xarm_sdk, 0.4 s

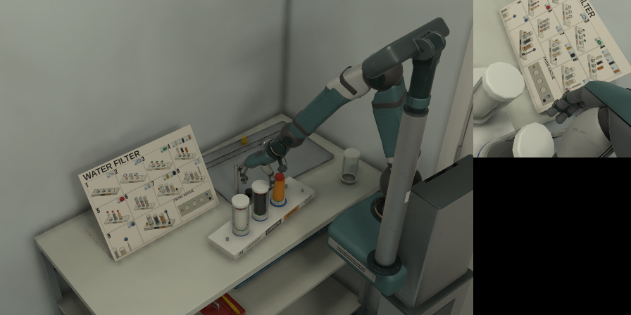R 447 200 177, 3 -11 -99, 82 57 -4, 75, tips 15 2 125, 24 91 125, 6 92 125. Base. Camera -696 1084 1378, 65 -46 -61, -58 -81 -1
arm.set_servo_cartesian([446.9, 199.6, 176.9, -177.7, 6.0, 124.7])
arm.set_gripper_position(662)
arm.move_thumb(15.1, 1.8, 124.7)
arm.move_index(23.9, 91.2, 125.5)
arm.move_middle(6.1, 91.9, 125.3)
base.move(0.0, 0.0, 0.0)

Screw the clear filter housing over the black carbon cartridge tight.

arm.set_servo_cartesian([437.6, 197.0, 162.9, -180.0, 8.7, 127.8])
arm.set_gripper_position(543)
arm.move_thumb(16.0, 14.0, 124.7)
arm.move_index(22.9, 85.1, 125.5)
arm.move_middle(6.1, 85.2, 124.4)
